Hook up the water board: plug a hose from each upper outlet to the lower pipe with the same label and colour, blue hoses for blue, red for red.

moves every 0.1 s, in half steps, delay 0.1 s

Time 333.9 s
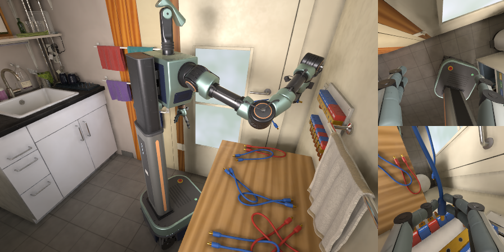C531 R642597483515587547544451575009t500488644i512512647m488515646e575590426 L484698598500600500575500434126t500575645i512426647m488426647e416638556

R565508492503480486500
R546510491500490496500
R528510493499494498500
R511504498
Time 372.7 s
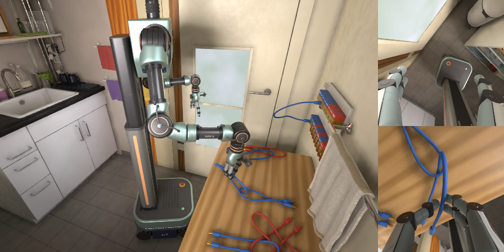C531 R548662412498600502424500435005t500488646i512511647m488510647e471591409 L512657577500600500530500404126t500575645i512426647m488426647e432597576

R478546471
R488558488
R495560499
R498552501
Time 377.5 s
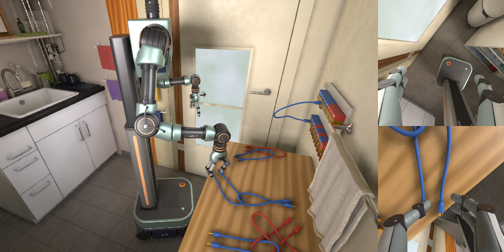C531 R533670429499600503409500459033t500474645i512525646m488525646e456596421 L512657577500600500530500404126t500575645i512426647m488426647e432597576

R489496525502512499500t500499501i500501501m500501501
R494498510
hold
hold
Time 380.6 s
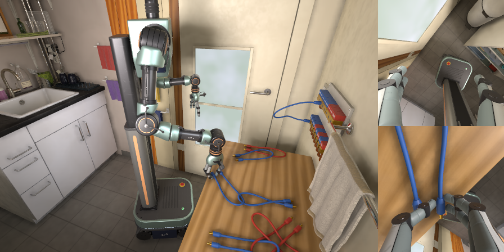C531 R531681433499600503407500463015t500482646i512513647m488516647e456599428 L512657577500600500530500404126t500575645i512426647m488426647e432597576

Rt500521491i500486494m500484494
Rt500532482i500476488m500475488
Rt500534479i500473486m500472486
R498500501t500533479i500473486
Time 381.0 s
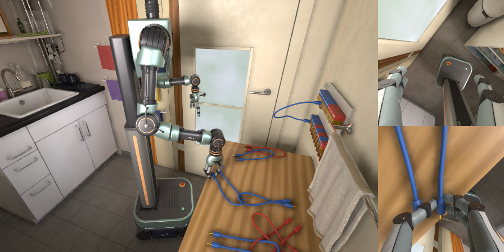C531 R531681433499600503407500463010t500485645i512512646m488514646e456599428 L512657577500600500530500404126t500575645i512426647m488426647e432597576

R498494501
R502482496
R507466489
R515456475
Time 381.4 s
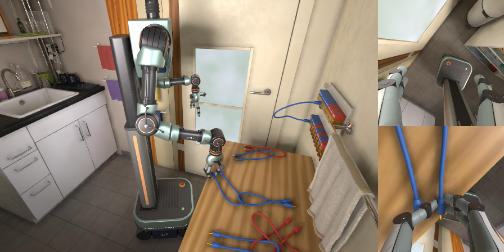C531 R532679433499600503407500463010t500486644i512512646m488514646e456598426 L512657577500600500530500404126t500575645i512426647m488426647e432597576

R525454460
R535452449
R538448443
R536442444501498502500
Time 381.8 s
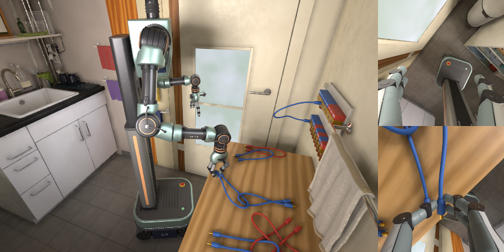C531 R536671426499600503407500463010t500486644i512512646m488514646e459596419 L512657577500600500530500404126t500575645i512426647m488426647e432597576

R535440449
R532434453500496500500
R530428457499494503500
R526424461498490504500
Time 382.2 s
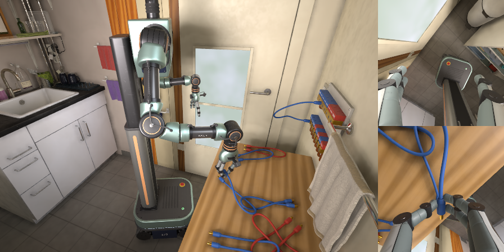C531 R544657413498600504408500461010t500486644i512512646m488514646e468588404 L512657577500600500530500404126t500575645i512426647m488426647e432597576

R523422465498488504500
R519420470498488504500
R519416473499488505500
R516416476499486505500
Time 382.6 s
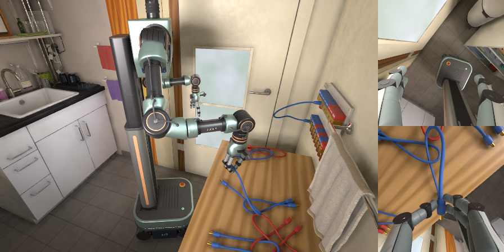C531 R549643407495600502411497455010t500486644i512512646m488514646e473582397 L512657577500600500530500404126t500575645i512426647m488426647e432597576

R515416477498486504500
R512414481498488501500
R510414485498492501500
R507412489498494501500
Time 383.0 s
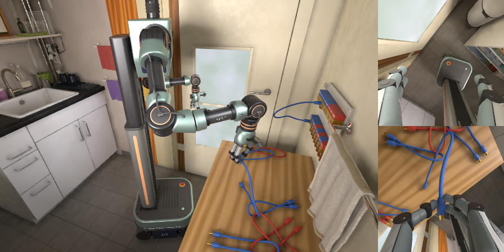C531 R552626402492600501416494447010t500486644i512512646m488514646e478574390 L512657577500600500530500404126t500575645i512426647m488426647e432597576

R503410493
R500414496498498501500
R497424499
R494434501
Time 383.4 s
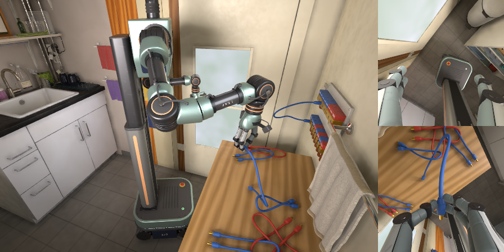C531 R554608400491600500417493444010t500486644i512512646m488514646e482564384 L512657577500600500530500404126t500575645i512426647m488426647e432597576

R492448502500498500500
R495466503
R497484502
hold
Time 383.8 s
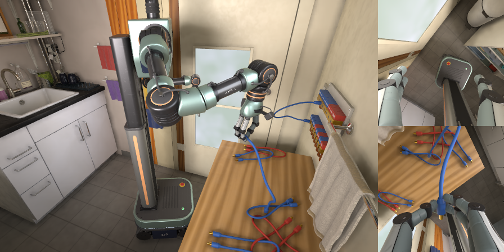C531 R553597400491600500418492443010t500486644i512512646m488514646e483557380 L512657577500600500530500404126t500575645i512426647m488426647e432597576

hold
hold
hold
hold
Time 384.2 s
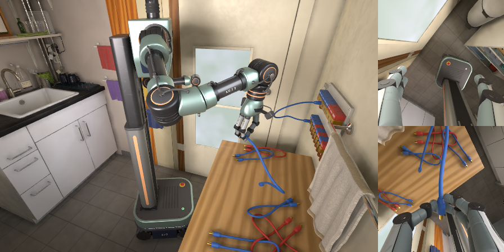C531 R553597400491600500418492443010t500486644i512512646m488514646e483557380 L512657577500600500530500404126t500575645i512426647m488426647e432597576

R496498505
hold
hold
hold
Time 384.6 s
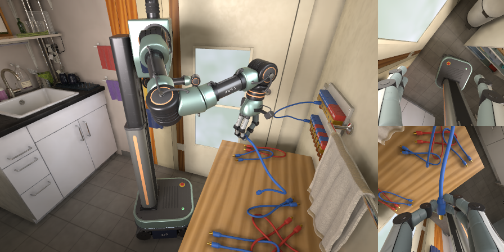C531 R553597400491600500418492443010t500486644i512512646m488514646e483557380 L512657577500600500530500404126t500575645i512426647m488426647e432597576

hold
hold
hold
hold
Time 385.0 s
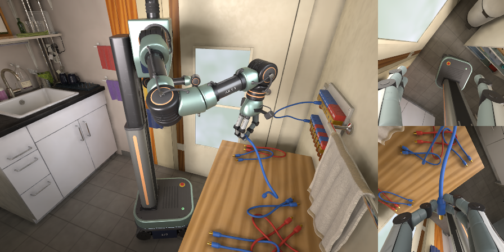C531 R553597400491600500418492443010t500486644i512512646m488514646e483557380 L512657577500600500530500404126t500575645i512426647m488426647e432597576

hold
hold
hold
hold
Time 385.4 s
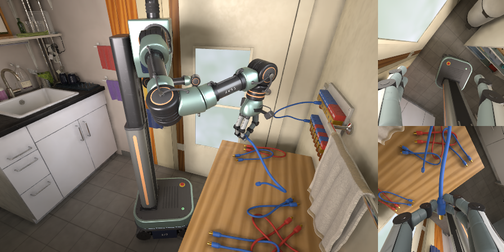C531 R553597400491600500418492443010t500486644i512512646m488514646e483557380 L512657577500600500530500404126t500575645i512426647m488426647e432597576

hold
hold
hold
hold
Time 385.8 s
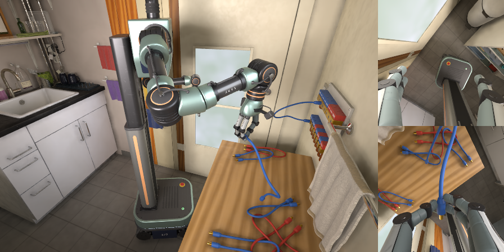C531 R553597400491600500418492443010t500486644i512512646m488514646e483557380 L512657577500600500530500404126t500575645i512426647m488426647e432597576

hold
hold
hold
hold
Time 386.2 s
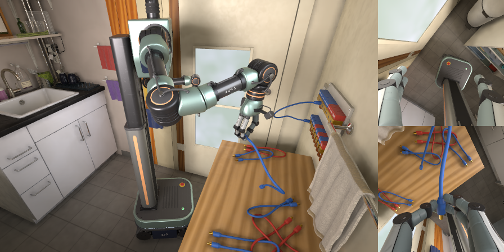C531 R553597400491600500418492443010t500486644i512512646m488514646e483557380 L512657577500600500530500404126t500575645i512426647m488426647e432597576

hold
hold
hold
hold
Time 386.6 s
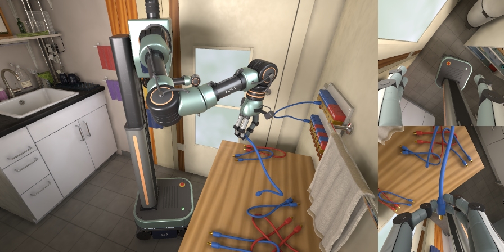C531 R553597400491600500418492443010t500486644i512512646m488514646e483557380 L512657577500600500530500404126t500575645i512426647m488426647e432597576

hold
hold
hold
hold
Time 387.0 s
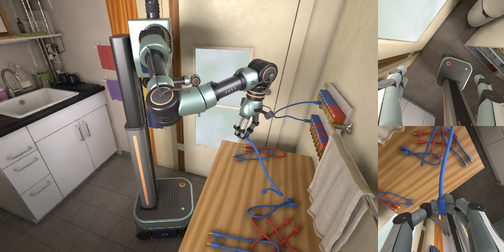C531 R553597400491600500418492443010t500486644i512512646m488514646e483557380 L512657577500600500530500404126t500575645i512426647m488426647e432597576

hold
hold
hold
hold
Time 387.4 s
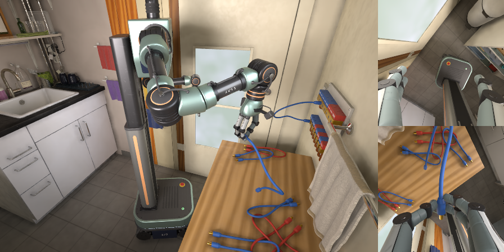C531 R553597400491600500418492443010t500486644i512512646m488514646e483557380 L512657577500600500530500404126t500575645i512426647m488426647e432597576

hold
hold
hold
hold
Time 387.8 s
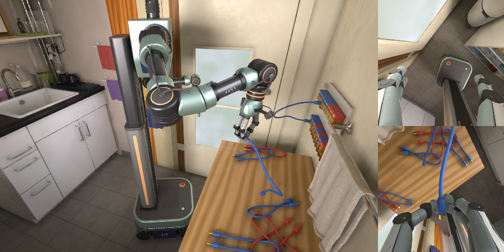C531 R553597400491600500418492443010t500486644i512512646m488514646e483557380 L512657577500600500530500404126t500575645i512426647m488426647e432597576

hold
hold
hold
hold
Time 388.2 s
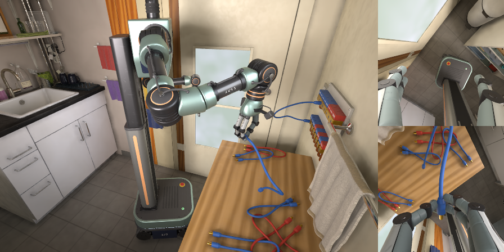C531 R553597400491600500418492443010t500486644i512512646m488514646e483557380 L512657577500600500530500404126t500575645i512426647m488426647e432597576

hold
hold
hold
hold
